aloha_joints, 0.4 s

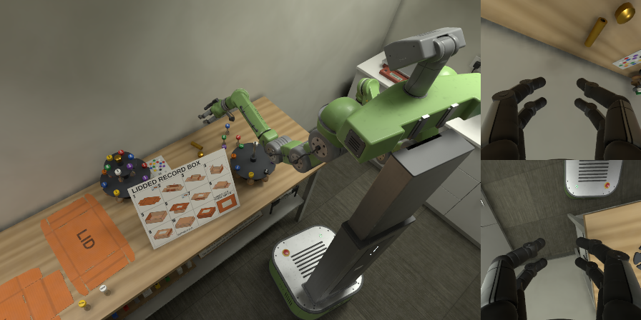R joints 13 -36 64 90 105 164 2, 376 -276 143, 0 1 -100, 0 100 1, 46, tips 18 -31 146, 18 31 147, -18 31 147, -18 -31 147. L joints 7 25 15 65 133 80 102, 729 364 168, 54 46 -70, -64 77 2, 46, tips 18 31 147, 18 -31 147, -18 -31 147, -18 31 147. Torso joints 768. Base. Camera -383 774 1324, 54 -30 -79, -44 -90 4
[0.125, 0.440, 0.269, 1.136, 2.315, 1.395, 1.772, 0.37, 0.018, 0.031, 0.147, 0.018, -0.031, 0.147, -0.018, -0.031, 0.147, -0.018, 0.031, 0.147, 0.229, -0.630, 1.125, 1.567, 1.839, 2.870, 0.038, 0.36, 0.018, -0.031, 0.146, 0.018, 0.031, 0.147, -0.018, 0.031, 0.147, -0.018, -0.031, 0.147, 0.768, 0.000, 0.000, 0.000]

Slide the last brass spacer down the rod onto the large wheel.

[0.118, 0.442, 0.269, 1.134, 2.306, 1.398, 1.776, 0.37, 0.018, 0.031, 0.147, 0.018, -0.031, 0.146, -0.018, -0.031, 0.147, -0.018, 0.031, 0.147, 0.241, -0.621, 1.119, 1.562, 1.846, 2.866, 0.032, 0.37, 0.018, -0.031, 0.146, 0.018, 0.031, 0.147, -0.018, 0.031, 0.147, -0.018, -0.031, 0.147, 0.768, -0.001, 0.003, 0.001]
